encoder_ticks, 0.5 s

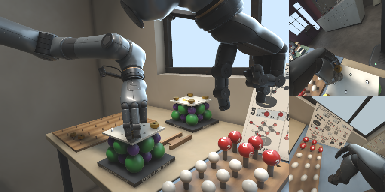R joints 47 111 -71 133 46 -48 86, 502 -399 244, 0 0 -100, 92 -40 0, 40, tips 17 8 124, 27 84 125, 6 44 75, -13 40 67. L joints 65 25 -71 92 96 -63 -51, 444 -125 130, 0 2 -100, 51 86 1, 28, tips 18 -26 123, 26 -71 125, 6 -70 125, -13 -42 57. Torso joints 733. Base. Camera 174 -570 329, 57 80 -20, 80 -59 -8
2583,3312,1245,3559,2575,1497,3026,40,17,8,124,27,84,125,6,44,75,-13,40,67,2783,2333,1235,3094,3140,1335,1470,28,18,-26,123,26,-71,125,6,-70,125,-13,-42,57,733,0,0,2048

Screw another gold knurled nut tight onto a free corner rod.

2581,3310,1244,3557,2571,1497,3028,39,17,8,124,27,84,125,6,44,75,-13,41,67,2616,2392,1205,3317,2485,1400,2377,19,17,-29,123,25,-67,125,6,-64,125,-13,-40,67,735,0,0,2048
